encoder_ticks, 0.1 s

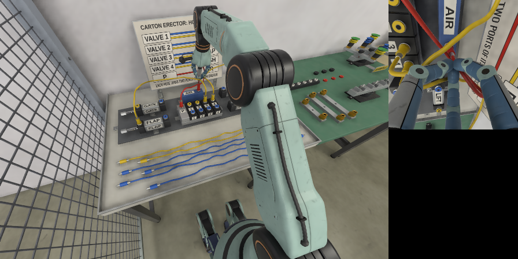R joints 2 36 47 1 75 23, 655 -23 147, 18 0 -98, 89 -42 16, 0, tips 0 -7 147, 7 4 147, -8 5 147. Torso joints 161. Base. Head -17 53. Camera 52 188 553, 58 -18 -80, -29 -96 0
2074,2460,2583,2060,2905,2305,0,0,-7,147,7,4,147,-8,5,147,161,0,0,2048,1854,2650

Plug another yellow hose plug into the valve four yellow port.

2074,2466,2584,2060,2897,2305,0,0,-3,147,2,1,147,-4,2,146,161,0,0,2048,1854,2649
